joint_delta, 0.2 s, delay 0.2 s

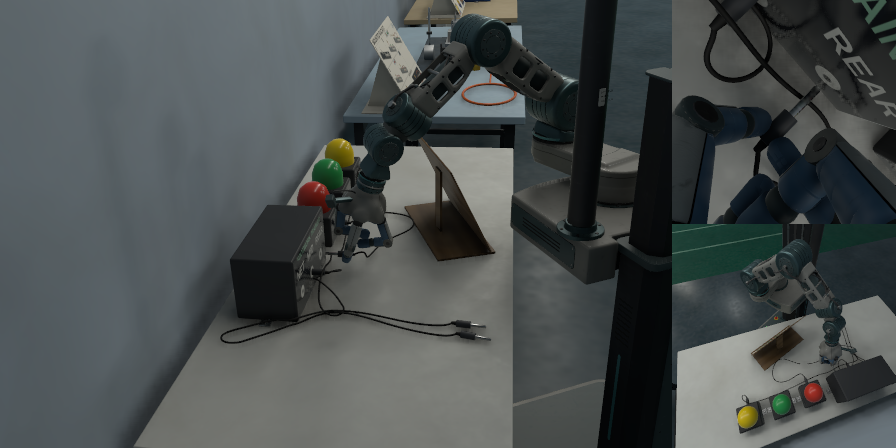R joints -12 -82 44 93 10 26 116, 245 537 51, 14 29 -95, 88 -47 -1, 4, tips 0 -27 158, -24 0 99, 0 -4 145, -21 0 125. Torso joints 590. Base. Camera -1146 994 833, 86 -27 -44, -32 -94 -6

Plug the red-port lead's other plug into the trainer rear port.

R477544520456489534486496t500518492i500500500m500488490r501500500 B500500500
